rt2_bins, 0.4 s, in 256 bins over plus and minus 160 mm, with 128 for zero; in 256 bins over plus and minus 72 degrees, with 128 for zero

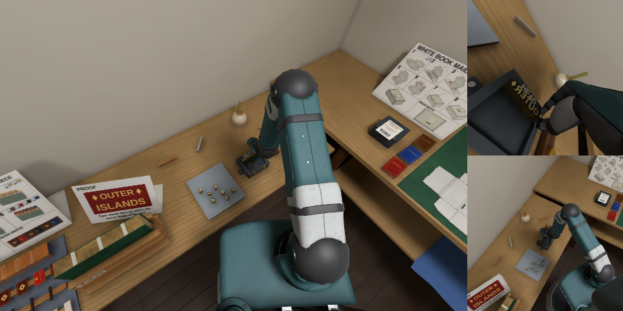R 573 34 57, 15 -30 -94, 88 48 -1, 4, tips 15 33 125, 15 61 126, 6 44 67. Base. Head -2 58. Camera 9 171 923, 53 -2 -85, -3 -100 0

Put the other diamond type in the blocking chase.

0 128 128 128 128 128 128 237 128 122 129 128 134 129 128 128 128 128 128 128 128 128
